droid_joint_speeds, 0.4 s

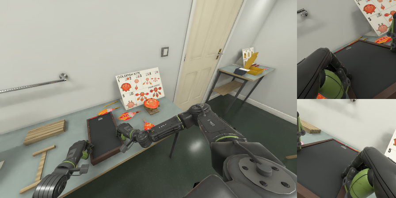R joints 65 41 -104 110 -18 -46 115, 505 -39 49, 39 40 -83, 86 18 48, 0, tips 21 44 80, 17 48 124, 6 43 75, -10 40 66, -22 39 59. L joints 5 25 -22 114 17 -39 27, 498 109 49, 40 -38 -83, -87 13 -48, 0, tips 21 -44 80, 17 -47 124, 6 -43 74, -10 -40 66, -22 -38 60. Torso joints 381. Base. Camera 98 -41 604, 70 -37 -60, -47 -88 0

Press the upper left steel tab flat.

[0.23, 0.00, -0.03, 0.00, 0.24, 0.06, -0.06, 1.00, 0.000, 0.000, 0.000, 0.001, -0.002, -0.002, 0.000, 0.000, 0.000, 0.000, 0.000, 0.000, 0.000, 0.000, 0.000, 0.21, 0.02, 0.01, 0.00, 0.12, -0.18, 0.01, 1.00, 0.000, 0.000, 0.000, 0.001, 0.006, 0.001, 0.000, 0.000, 0.000, 0.000, 0.000, 0.000, 0.000, 0.000, 0.000, 0.002, 0.000, -0.001, -0.001]
